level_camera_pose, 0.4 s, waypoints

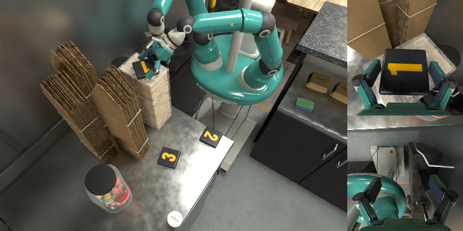R -99 857 905, 0 100 0, -81 0 58, 96. L -144 686 670, -74 62 -26, -34 0 94, 96. Camera 1049, -3 84 54, 100 3 0
R475714476500600500419500558096 L464671417426562474466500594096

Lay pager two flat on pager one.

L474663420427562470462500593096
